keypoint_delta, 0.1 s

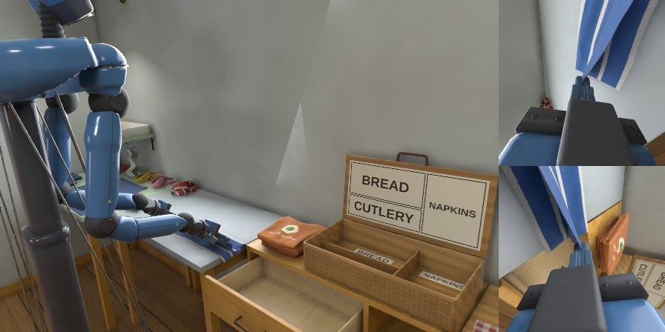R -148 678 1326, 60 63 50, 45 -78 44, 2. L -403 679 1589, 55 63 54, -46 78 -44, 2. Base. Camera 1547, -2 27 96, 100 7 0

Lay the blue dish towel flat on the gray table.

R496508497504494504500500500 L496508496504494505500501501 B500500500
